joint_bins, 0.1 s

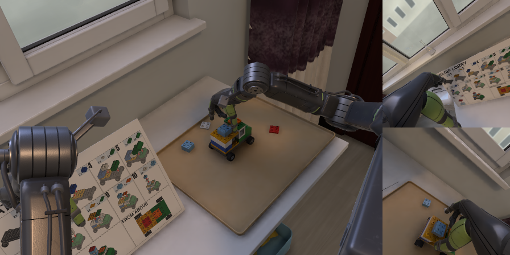R joints 35 42 -22 113 31 -97 45, 507 -290 133, 0 3 -100, 97 -26 -1, 53, tips 15 4 126, 20 93 127, 5 50 103, -10 41 66, -22 39 60. L joints 95 48 -59 97 70 -98 42, 533 249 365, 0 0 -100, -100 0 0, 96, tips 15 12 123, 21 -106 124, 4 -106 125, -13 -107 122, -28 -104 102. Torso joints 371. Base. Camera 116 385 835, 45 -59 -67, -84 -53 -9

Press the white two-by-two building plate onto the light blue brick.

128 128 128 128 128 128 128 190 128 128 128 128 129 127 128 128 128 128 128 128 128 128 128 128 128 128 128 128 128 128 255 128 128 128 128 128 128 128 128 128 128 128 128 128 128 128 128 128 128 128
